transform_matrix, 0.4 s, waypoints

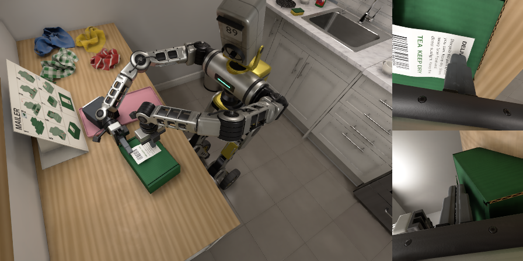R 583 -56 94, 3 99 -15, 0 -15 -99, 0. L 489 -24 93, 0 1 -100, -100 2 0, 0. Base. Camera 700 410 864, -43 -39 -81, -75 66 7
right matrix: 1.000 -0.003 0.031 0.583 -0.031 -0.153 0.988 -0.056 0.001 -0.988 -0.153 0.094; gripper: 0.000
left matrix: -0.024 -1.000 0.001 0.489 -1.000 0.024 0.008 -0.024 -0.008 -0.001 -1.000 0.093; gripper: 0.000
base: 0.000 0.000 0.000

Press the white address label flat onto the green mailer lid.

right matrix: 0.999 -0.004 0.031 0.583 -0.032 -0.153 0.988 -0.056 0.001 -0.988 -0.153 0.094
left matrix: -0.024 -1.000 0.001 0.489 -1.000 0.024 0.006 -0.024 -0.006 -0.001 -1.000 0.083
